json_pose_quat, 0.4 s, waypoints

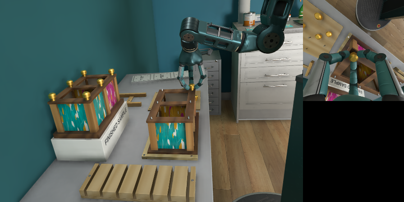R 281 263 155, 0 0 -100, -89 46 0, 23, tips 0 -20 151, 17 10 151, -17 10 152. Base. Camera -560 735 525, 86 -30 -40, -37 -92 -11
{"arm": {"position": [0.281, 0.263, 0.155], "rotation": [0.001, -0.520, 0.854, 0.002], "gripper": 0.023, "thumb": [0.000, -0.020, 0.151], "index": [0.017, 0.010, 0.151], "middle": [-0.017, 0.010, 0.152]}, "base": [0.000, 0.000, 0.000]}

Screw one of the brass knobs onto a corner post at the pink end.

{"arm": {"position": [0.296, 0.255, 0.183], "rotation": [0.000, -0.522, 0.853, 0.003], "gripper": 0.030, "thumb": [0.000, -0.023, 0.151], "index": [0.020, 0.012, 0.151], "middle": [-0.021, 0.012, 0.152]}, "base": [0.000, 0.000, 0.001]}
